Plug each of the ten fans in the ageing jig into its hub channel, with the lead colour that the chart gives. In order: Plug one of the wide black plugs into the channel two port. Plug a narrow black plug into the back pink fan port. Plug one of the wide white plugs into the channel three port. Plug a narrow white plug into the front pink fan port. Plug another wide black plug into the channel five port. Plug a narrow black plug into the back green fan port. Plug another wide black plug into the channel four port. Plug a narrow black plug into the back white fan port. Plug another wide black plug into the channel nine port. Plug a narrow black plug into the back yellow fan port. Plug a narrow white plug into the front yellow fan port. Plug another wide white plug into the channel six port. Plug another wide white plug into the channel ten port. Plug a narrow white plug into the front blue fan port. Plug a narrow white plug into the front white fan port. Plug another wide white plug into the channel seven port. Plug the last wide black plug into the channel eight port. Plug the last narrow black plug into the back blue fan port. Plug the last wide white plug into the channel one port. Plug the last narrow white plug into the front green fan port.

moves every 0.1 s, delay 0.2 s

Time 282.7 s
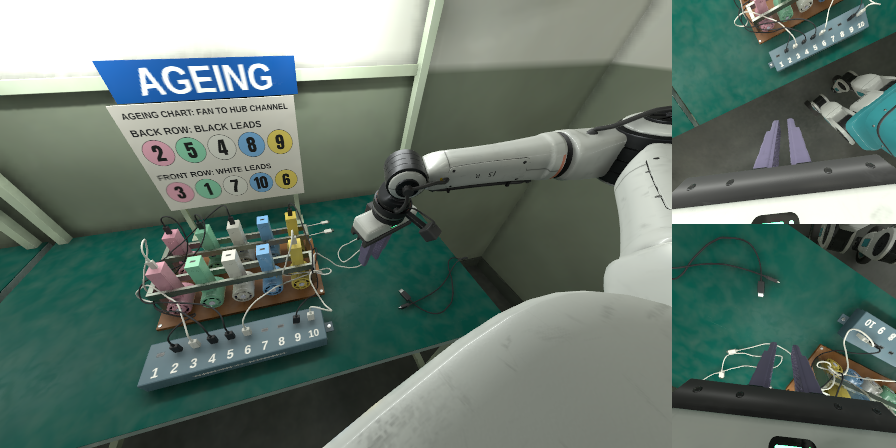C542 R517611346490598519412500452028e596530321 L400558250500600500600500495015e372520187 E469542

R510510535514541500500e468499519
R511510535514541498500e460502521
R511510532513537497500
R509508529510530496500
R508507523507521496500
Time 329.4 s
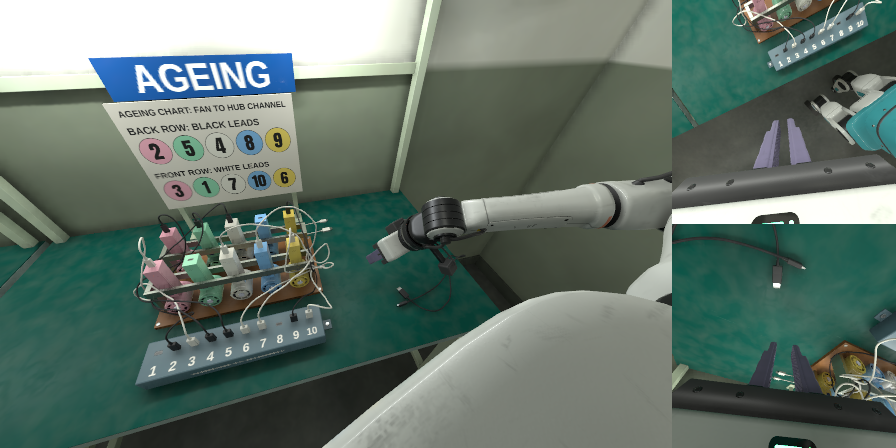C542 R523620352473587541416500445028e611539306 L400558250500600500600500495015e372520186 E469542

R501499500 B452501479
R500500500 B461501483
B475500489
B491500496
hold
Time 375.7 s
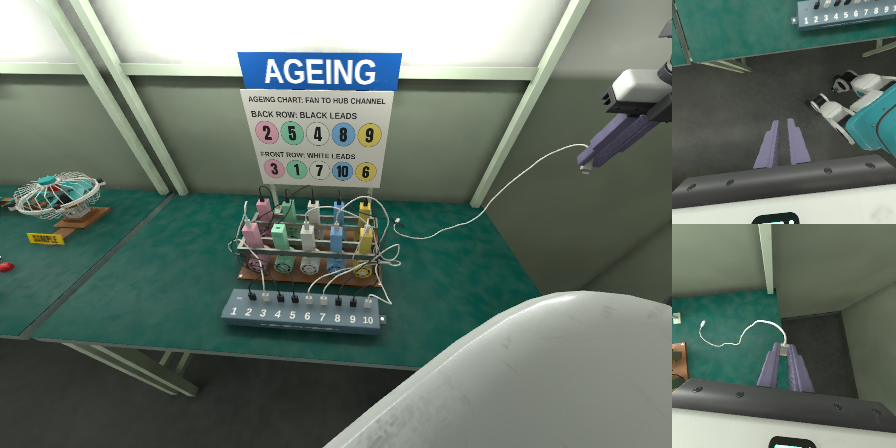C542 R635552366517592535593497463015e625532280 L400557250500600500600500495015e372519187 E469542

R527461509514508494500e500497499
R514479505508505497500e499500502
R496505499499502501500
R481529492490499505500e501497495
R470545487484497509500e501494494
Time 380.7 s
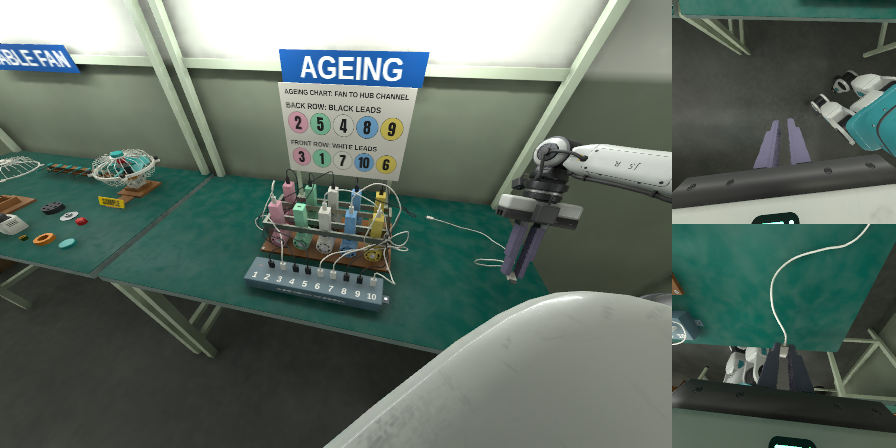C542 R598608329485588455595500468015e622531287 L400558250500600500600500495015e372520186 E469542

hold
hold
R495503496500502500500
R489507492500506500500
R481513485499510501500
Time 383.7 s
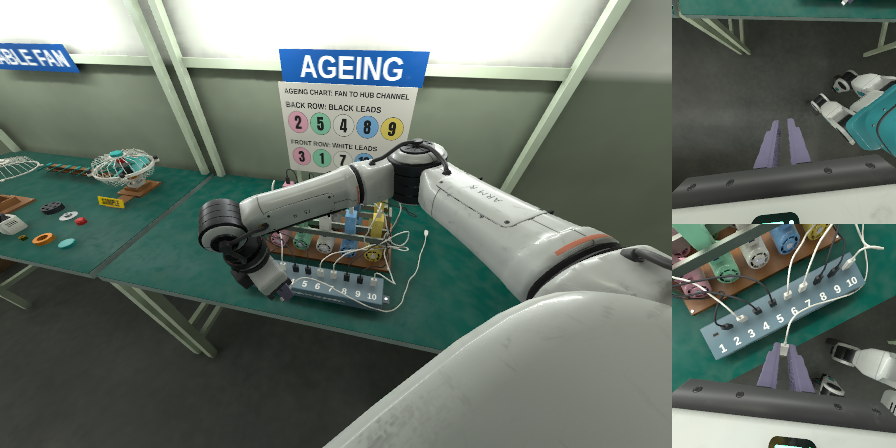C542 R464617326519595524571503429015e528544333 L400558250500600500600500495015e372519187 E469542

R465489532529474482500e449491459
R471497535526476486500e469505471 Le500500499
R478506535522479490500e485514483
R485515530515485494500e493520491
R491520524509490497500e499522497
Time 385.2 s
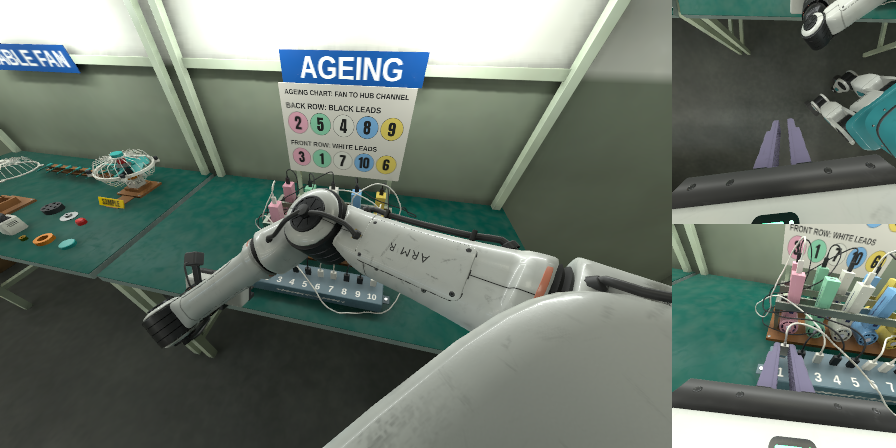C542 R442622352518548586598500479015e492551309 L400558250500600500600500495015e372520186 E469542

R500507502
R500508501
R500509500
R500512499
R500514499
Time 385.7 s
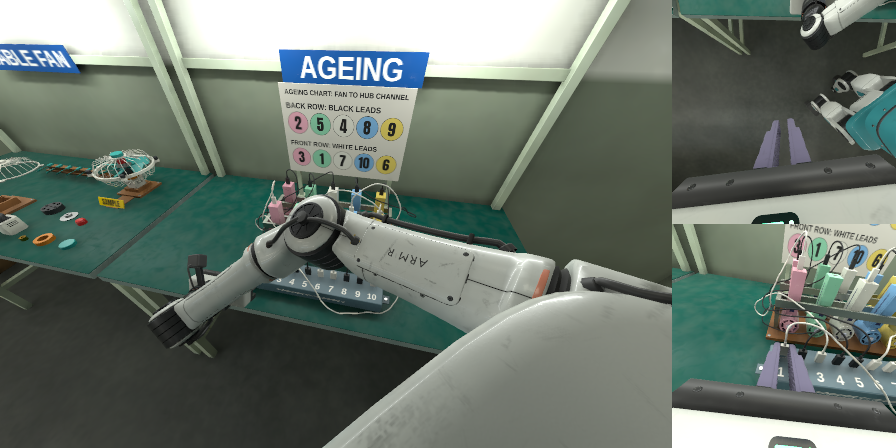C542 R442625354518547586598500479015e492553308 L400558250500600500600500495015e372520187 E469542

R500515500497499500500
R500512500
R500511500
R500508500
R500505500
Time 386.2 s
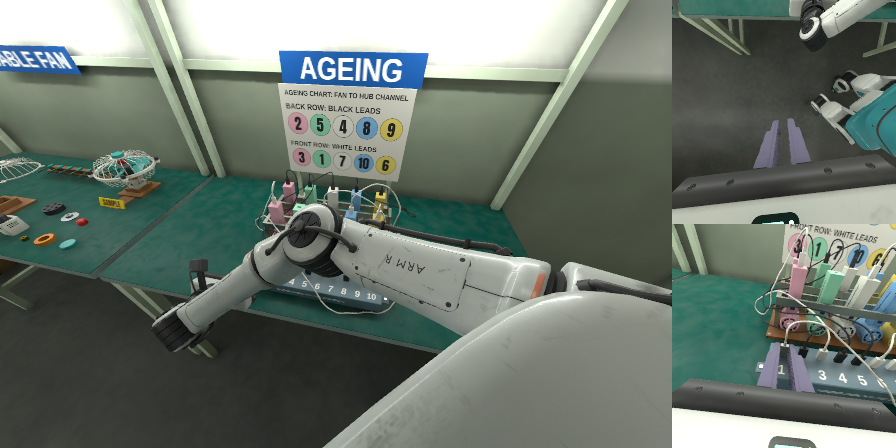C542 R441626354518546587598500479015e491555307 L400558250500600500600500495015e371520187 E469542

R500502500
R500500500
R500499499
hold
hold
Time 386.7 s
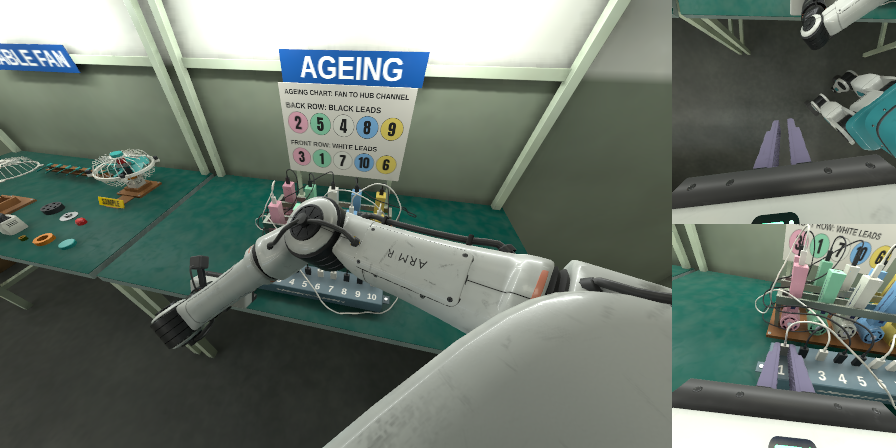C542 R442626353518548586598500480015e492553308 L400558250500600500600500495015e372520186 E469542

R500499499500500500513
hold
hold
hold
hold
hold
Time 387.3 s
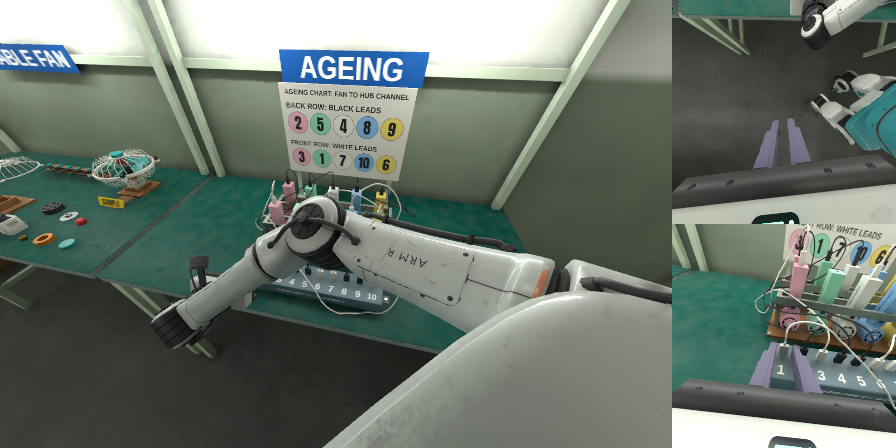C542 R442626353518548586598500480028e492553308 L400558250500600500600500495015e372519186 E469542

R500499498
R499496493
R497489487499501500500
R497481481499503500500
R499475479497509501500
R502472480493516503500e495494495
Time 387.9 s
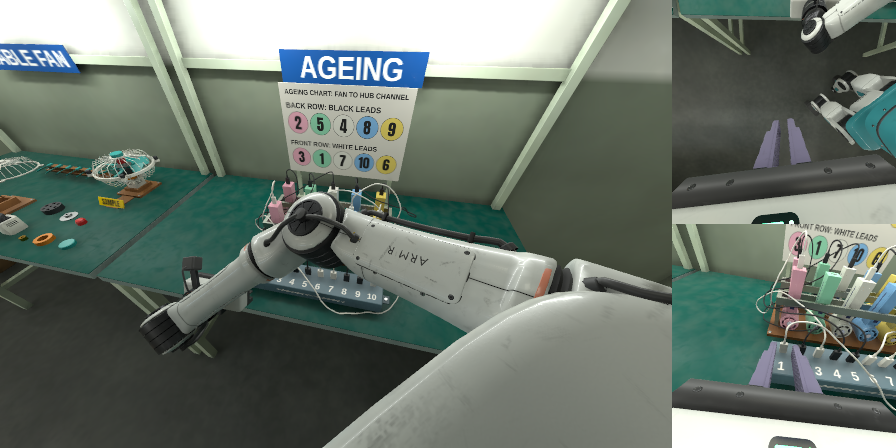C542 R441622349518549585598500479028e491552308 L400558250500600500600500495015e372520186 E469542

R510474484489523505500e497497498
R520483489485530507500e499493501
R527490492484535510500
R531496492486537512500e513489517
R533499493488537514500e524483528
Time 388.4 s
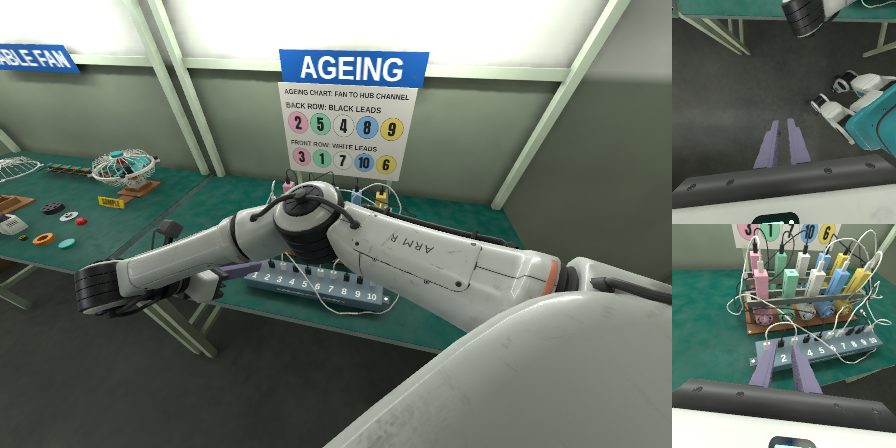C542 R446610340543567560581501441028e489547306 L400558250500600500600500495015e372519186 E469542

R533500494490537516500e536477536
R532500494492537518500e545471538 Le500499500
R531500495494537519500e555473538
R530500496497537519500e564482534
R529500497499538519500
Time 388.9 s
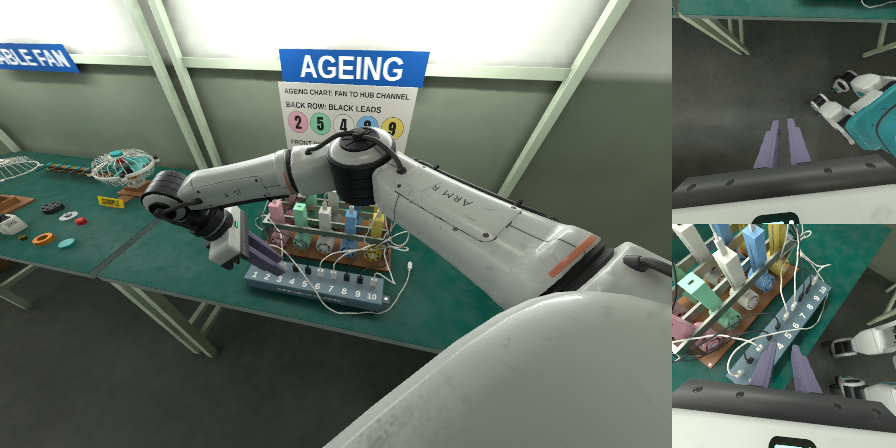C542 R464609336544589511522501403028e505536322 L400558250500600500600500495015e372520186 E469542

R529500498502538519500
R528498500505537519500e578501514
R528498502508537518500
R529498504510537516500
R530498504512537514500
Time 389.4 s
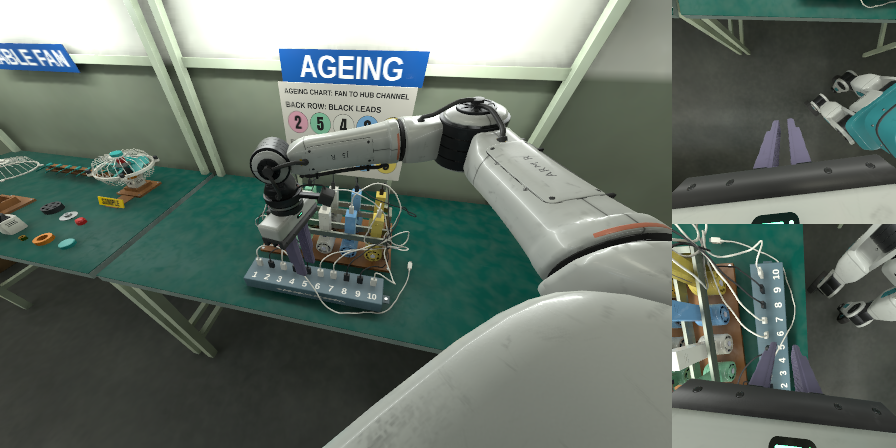C542 R480608336508600497452501412028e545531336 L400558250500600500600500495015e372520186 E469542

R531497505514537512500
R532496506516537510500
R534496507518537507500
R535495507519537504500
R537495507519537502500e495497502
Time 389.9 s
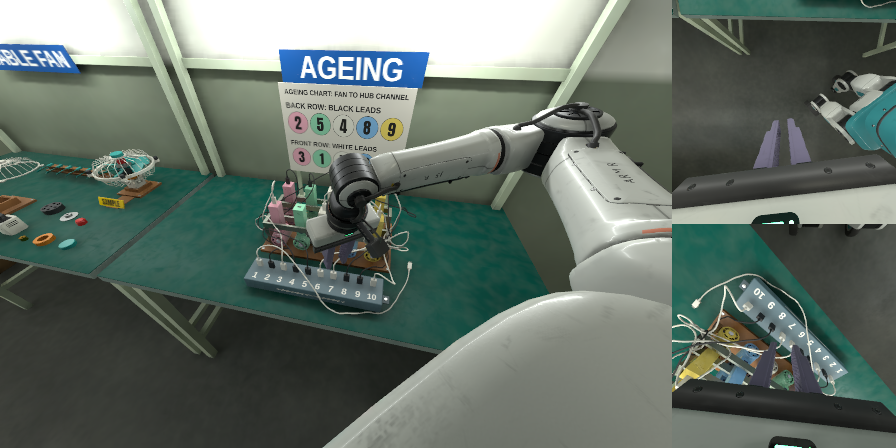C542 R497606338490596527406500465028e576531332 L400558250500600500600500495015e372520186 E469542

R539495507519537499500e480496506
R541494505518537496500e471501509
R544494504516533494500e478510507
R548493503513526494500
R552496502509519495500
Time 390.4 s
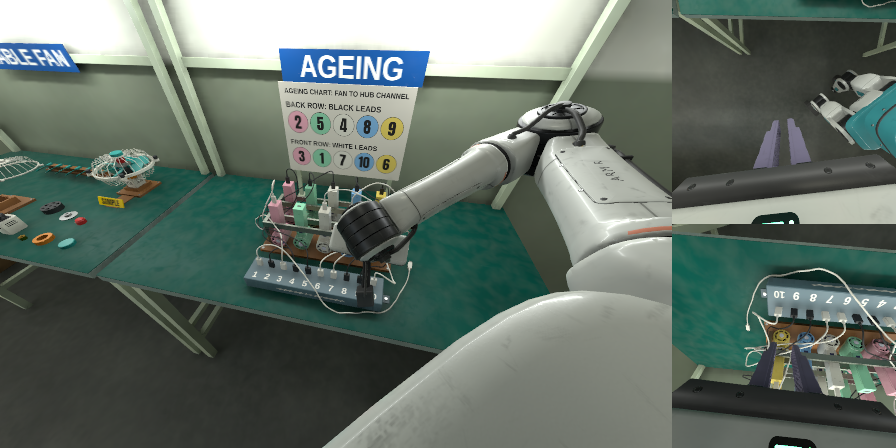C542 R519603342520580557406500533028e573531333 L400558250500600500600500495015e372520186 E469542

R553499501505511496500
R547509501502505497500
R535523501
R522534500
R510540500e501512500
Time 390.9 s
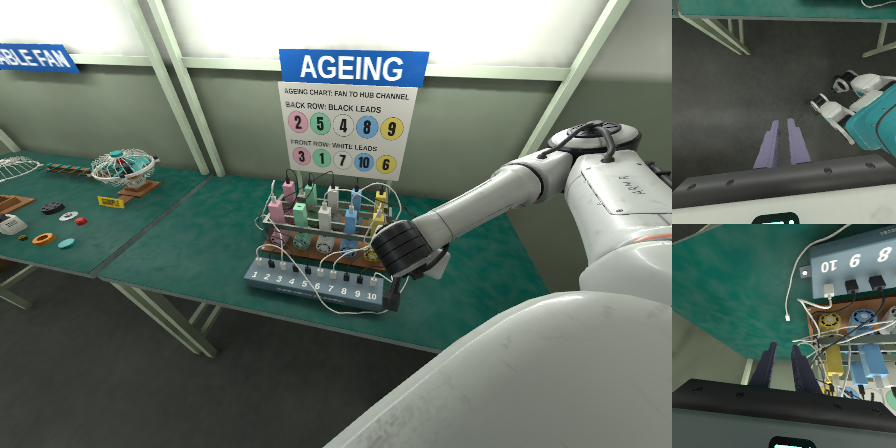C542 R545604343539571559417500556028e585536328 L400557250500600500600500495015e372519187 E469542

R503536500
R500525500
R500514500
hold
R500501500
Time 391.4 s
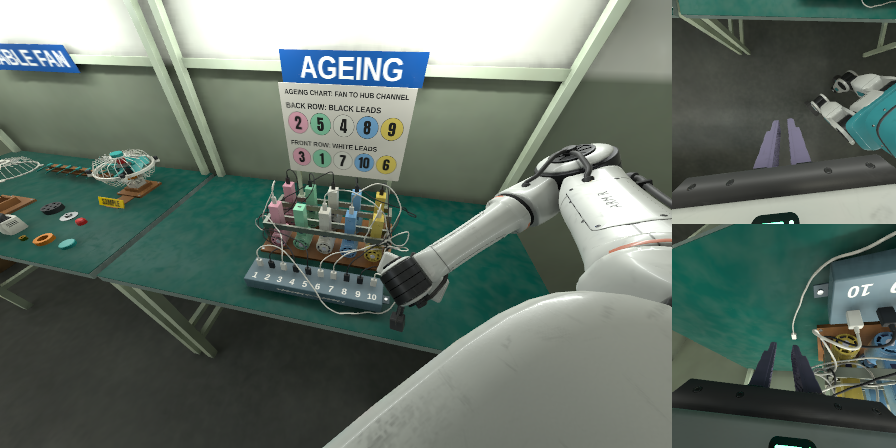C542 R550622343540571559417500556028e587543327 L400558250500600500600500495015e372519186 E469542

hold
hold
R501503506498494501500
R502507513495487503500
R503513521491477504500
R503517528488469504500
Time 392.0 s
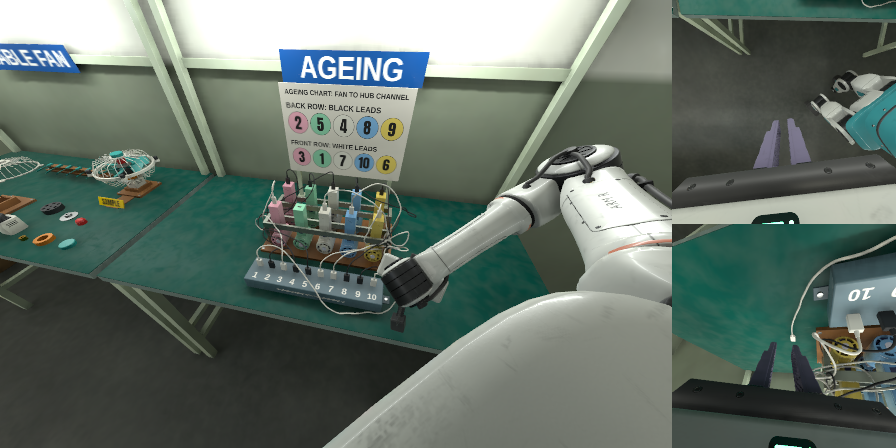C542 R550624344537572559415501552028e589543326 L400558250500600500600500495015e372519186 E469542

R504519528490469503500
R504520523492475503500
R502520515495485502500
R500517508498493501500
R500513503
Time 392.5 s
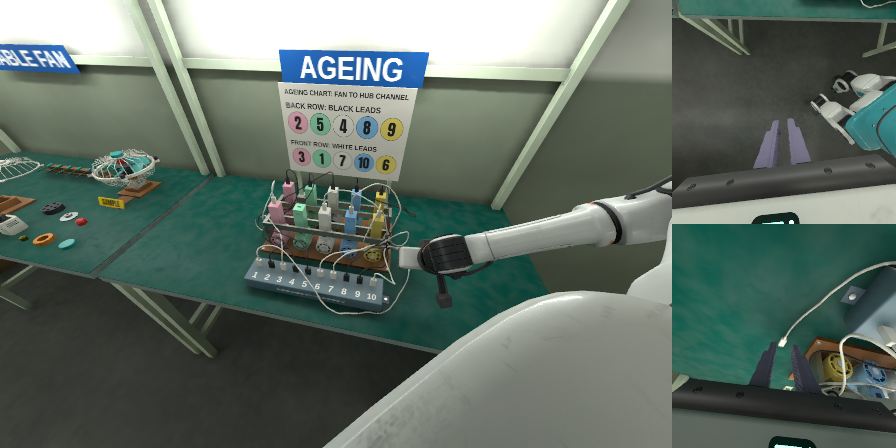C542 R552633357505584555400501507028e612540305 L400558250500600500600500495015e372520186 E469542

R500507501
R500503500
hold
hold
R500502500500500500472
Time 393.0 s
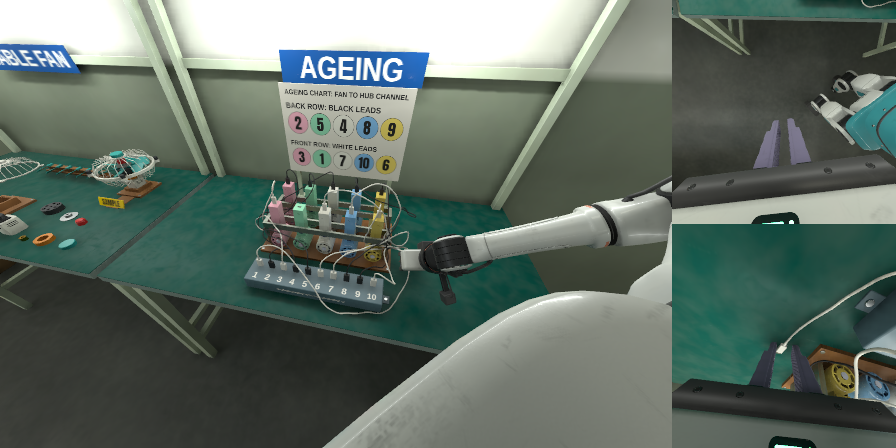C542 R552638359500584554400500501027e612540306 L400558250500600500600500495015e372519187 E469542

hold
hold
R500502500
hold
hold
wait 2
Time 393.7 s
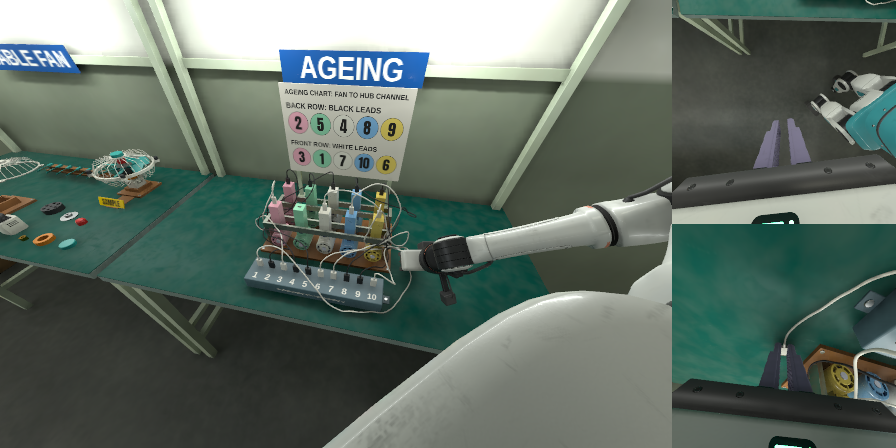C542 R552638359500584554400500500011e612540306 L400558250500600500600500495015e372519186 E469542

R503497496497499500500
R507490491495497499500
R510478485492494499500
R512468479488491498500
R508459476484486497500e517497468
R503453475481480495500
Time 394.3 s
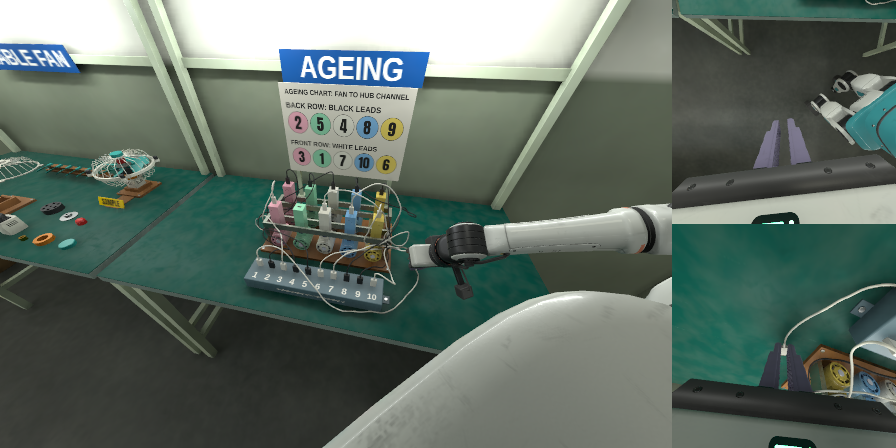C542 R555632354498589545400501494011e617540297 L400558250500600500600500495015e372519186 E469542

R494449476480475494500
R485448479481472493500
R477453483485470493500
R470459486489468494500
R462464490494467496500
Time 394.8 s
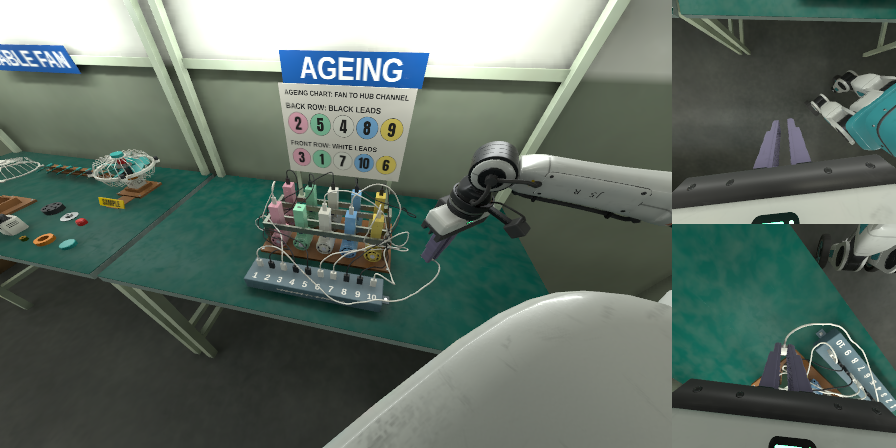C542 R552605342495599512413502451011e620539292 L400558250500600500600500495015e372520186 E469542

R455469493497466498500
R452473496498465498500
R450475499499465498500
R447477504500466497500e447482539
R445479508501466494500e439478536
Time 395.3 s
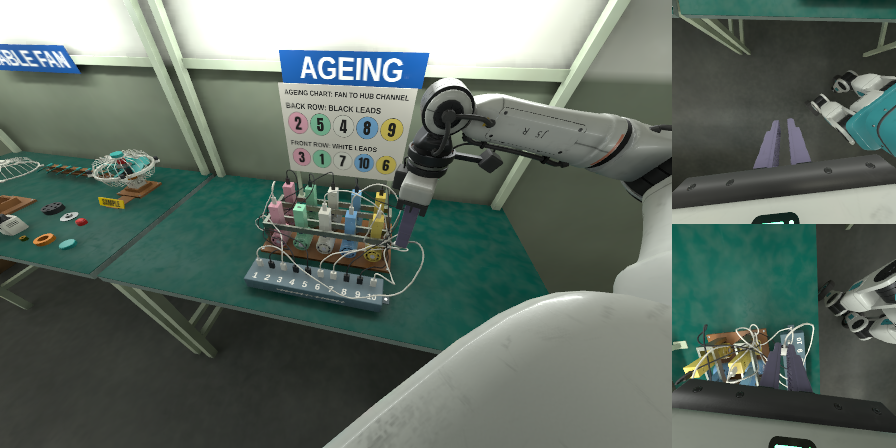C542 R529587337499600501461500408011e604533314 L400558250500600500600500495015e372520186 E469542

R443481511501466492500
R442483514502467490500
R443485516503467489500e425470511
R446487518506467488500e428461498
R452489523511468486500e433464489
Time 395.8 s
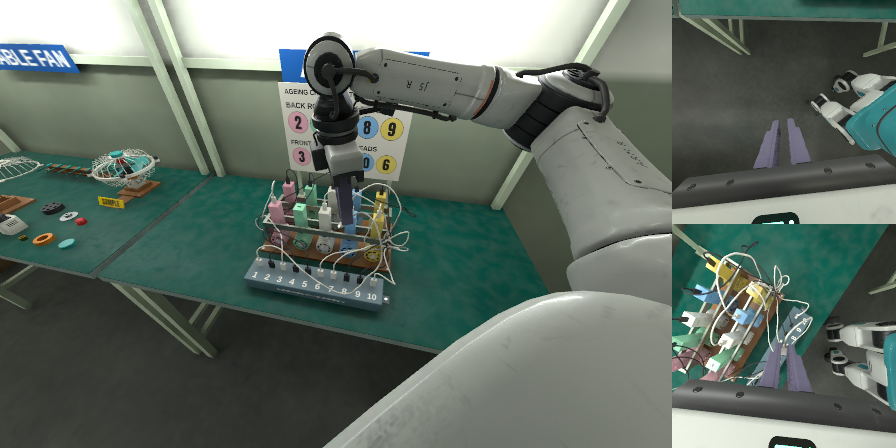C542 R498576343513599504525501403011e568522333 L400558250500600500600500495015e372519186 E469542

R459492527515469484500e439477486
R465495530519469483500e449488486
R470498532522469483500
R476504533523471484500
R483511534523473485500
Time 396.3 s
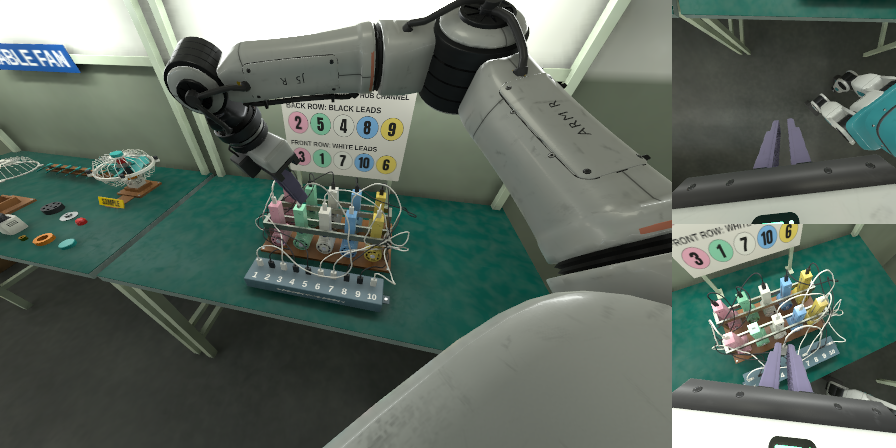C542 R475571356530586541577504436011e532507328 L400558250500600500600500495015e372519186 E469542

R490519535521476488500
R496525534517481492500e502516507
R501529528512487496500
R503529522507493499500
R503524515503497500500
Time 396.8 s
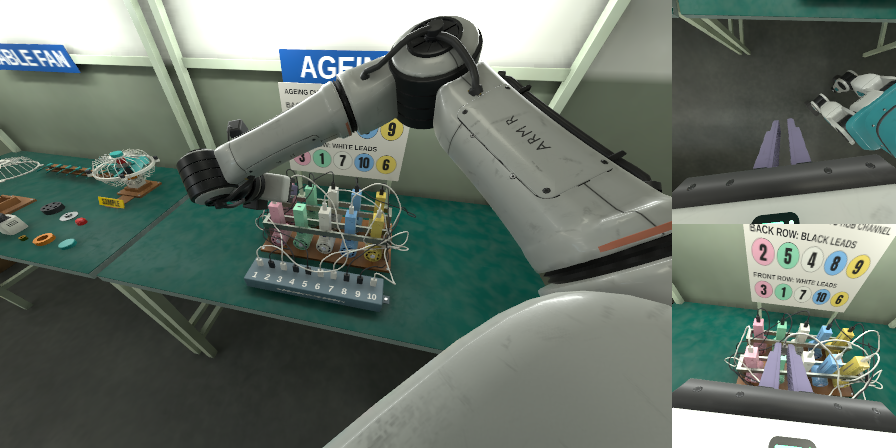C542 R468579375521557580597499475011e522510327 L400558250500600500600500495015e372519186 E469542

R503519509
R502512504
R500506501
R500503499
hold
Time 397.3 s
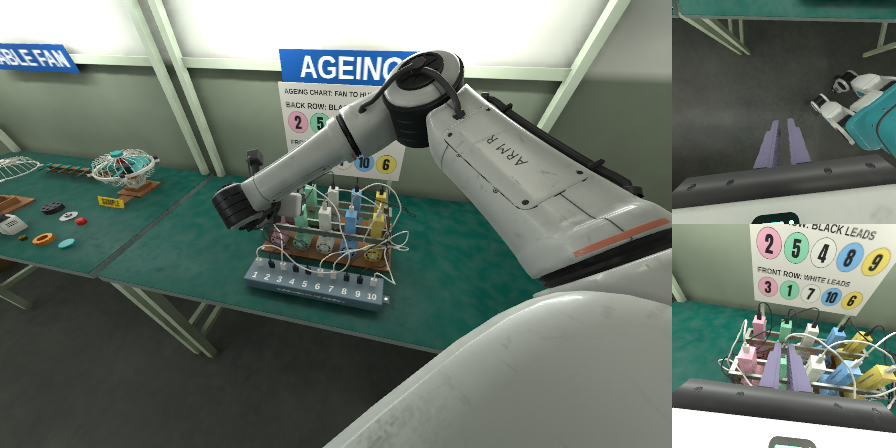C542 R469590381517553583598500479011e523517329 L400558250500600500600500495015e372519186 E469542

hold
hold
R501502502
R501505504
R501507503
R500508501
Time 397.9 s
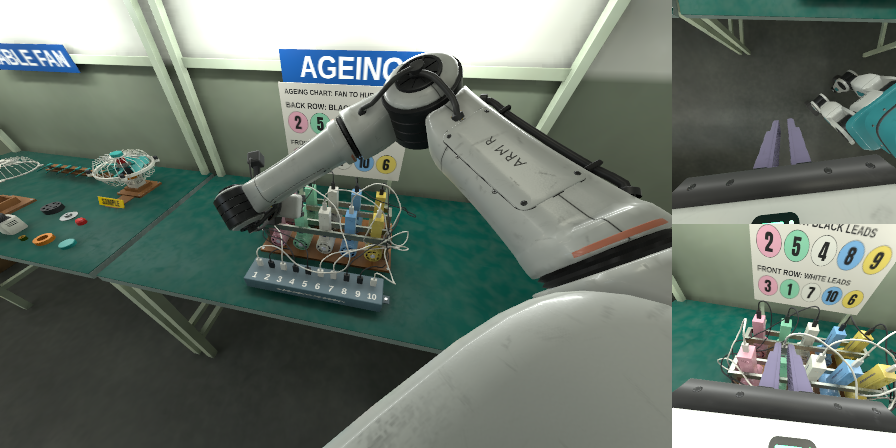C542 R469591381517553583598500479011e523518329 L400558250500600500600500495015e372519186 E469542

R500510501
R500514501
R500517501
R500518501
R500515500
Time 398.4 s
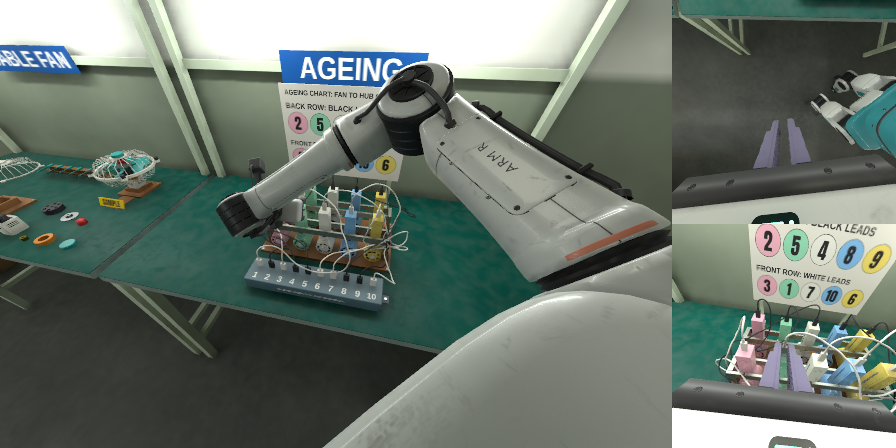C542 R469593382518551584598500479011e521520330 L400558250500600500600500495015e372519187 E469542

hold
R500511500
R500506500
R499503500
R499500500
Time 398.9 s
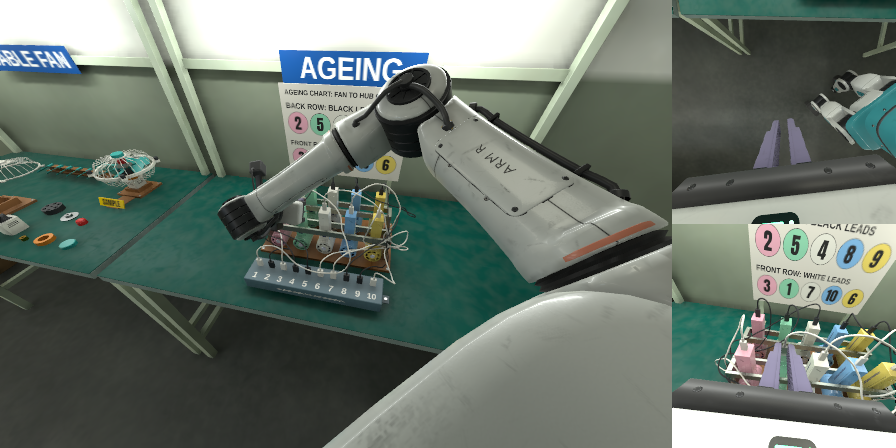C542 R469594382518550584598500479011e521521330 L400558250500600500600500495015e372519187 E469542

hold
hold
R499500500500499500517
hold
hold
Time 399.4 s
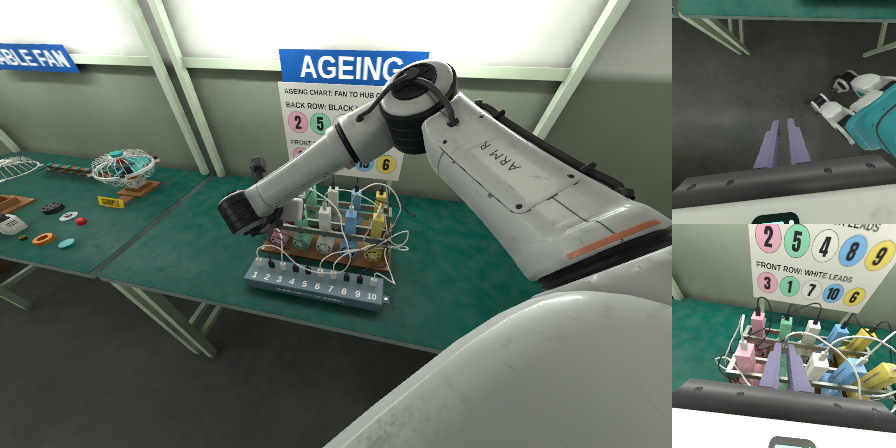C542 R469593382518553583598500479011e522520329 L400558250500600500600500495015e372519186 E469542

hold
hold
hold
R501499499
R500497495
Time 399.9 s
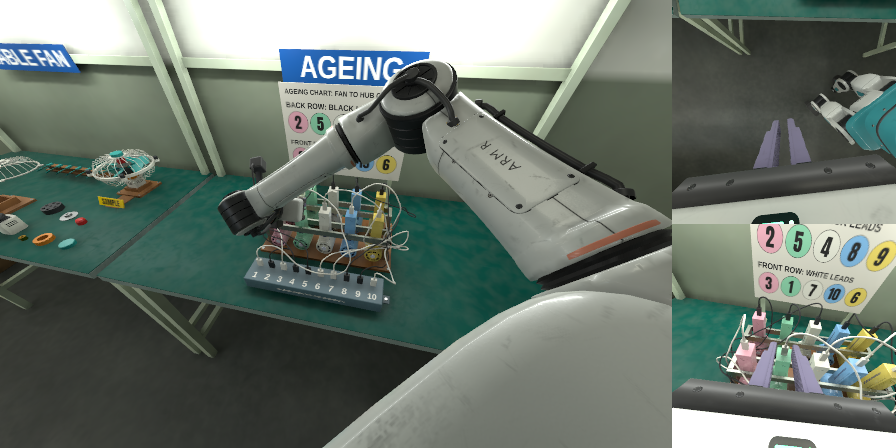C542 R469593381517553583598500480028e522520329 L400558250500600500600500495015e372519186 E469542

R498493490
R496486481499500500500
R495480473498500500500
R499474470496499501500
R506471471492497501500
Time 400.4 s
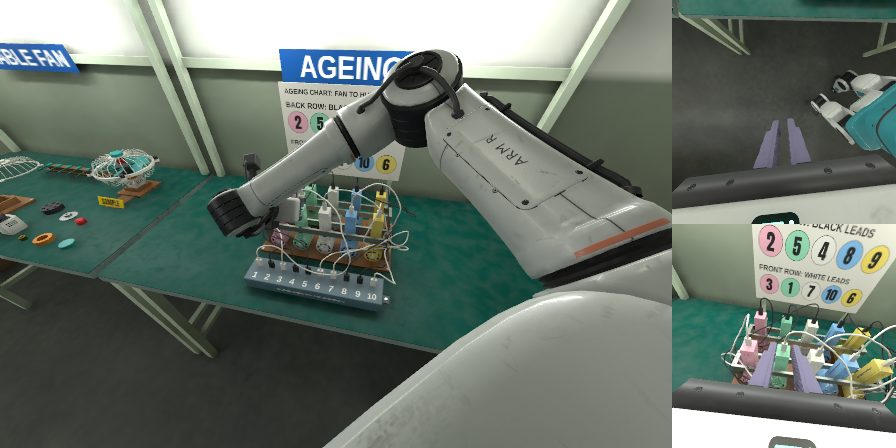C542 R468589375517554583598500480028e522517329 L400558250500600500600500495015e372519186 E469542

R520475476488495502500
R533481480484494502500
R547488483482493501500
R556494484481493501500
R560497483480493501500
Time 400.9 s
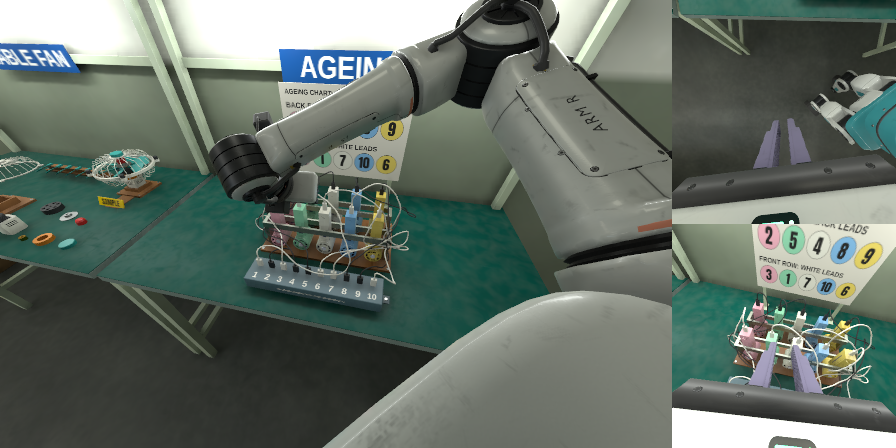C542 R478576361508570571599500489028e538506329 L400558250500600500600500495015e372519186 E469542

R561498482480492500500
R561498482480492499500
R560497482481493499500
R555497484484494499500
R547497487487496498500
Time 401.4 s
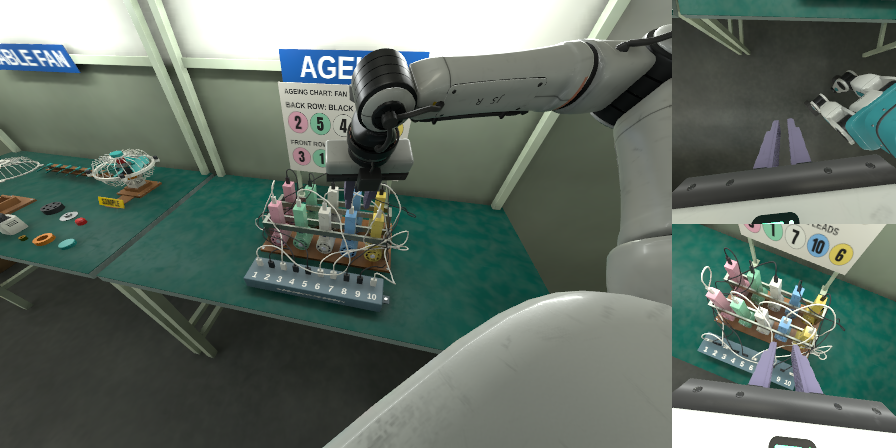C542 R511573351498591542600500505028e584511324 L400558250500600500600500495015e372519186 E469542

R534498491491498498500
R521499495495499498500
R511500498
hold
R500500500500500500500
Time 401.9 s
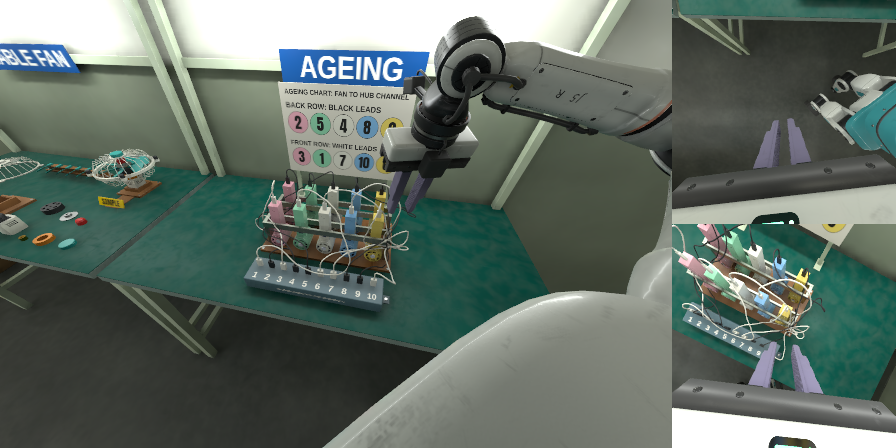C542 R530572346497597526599500511028e604523313 L400558250500600500600500495015e372519186 E469542

R500500500
hold
hold
hold
hold
hold
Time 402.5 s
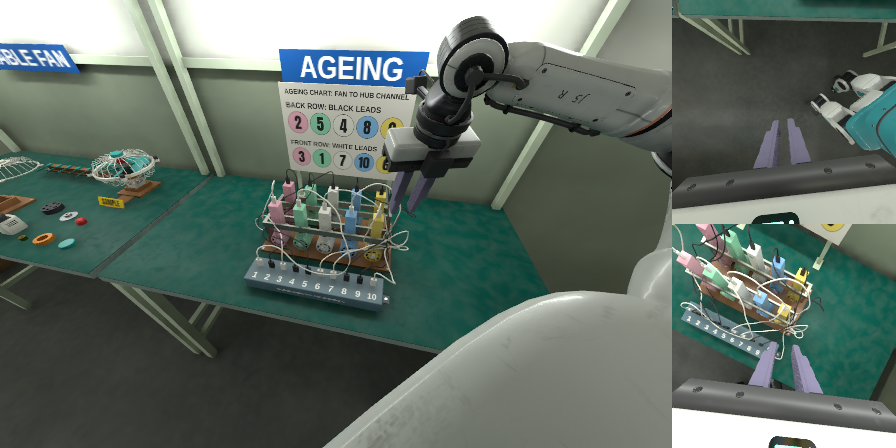C542 R530572346497597526599500511028e604523313 L400558250500600500600500495015e372519186 E469542

hold
hold
hold
hold
hold
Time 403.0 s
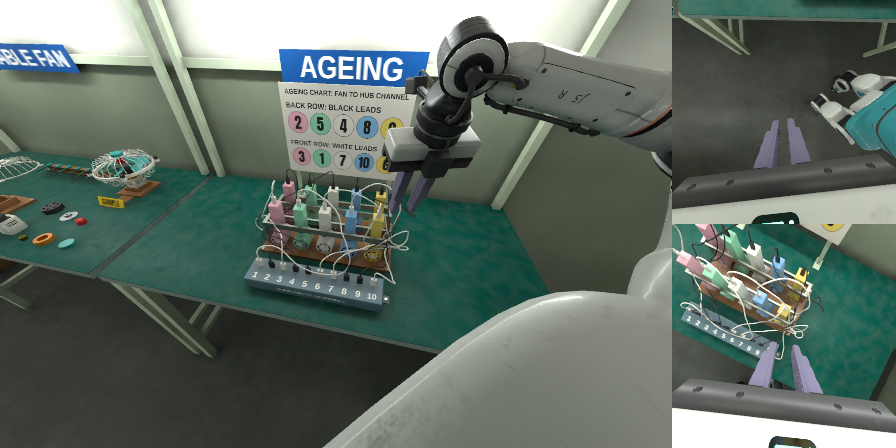C542 R530572346497597526599500511028e604523313 L400558250500600500600500495015e372519186 E469542

done
